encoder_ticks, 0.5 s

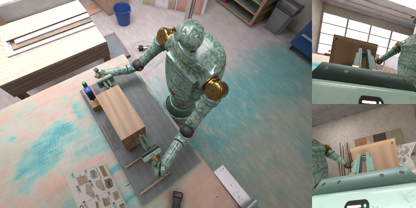R joints 39 13 6 67 164 -117 -38, 539 -184 253, 1 91 42, 100 -1 0, 12. L joints 43 9 18 62 164 -132 -25, 541 210 254, 0 -91 42, -100 0 1, 13. Torso joints 312. Base. Camera 647 444 1183, -28 -35 -89, -83 56 4
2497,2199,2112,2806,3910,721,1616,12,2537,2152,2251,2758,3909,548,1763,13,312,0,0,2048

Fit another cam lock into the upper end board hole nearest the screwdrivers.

2492,2180,2110,2824,3883,742,1607,0,2525,2127,2253,2784,3883,566,1752,0,312,0,0,2048
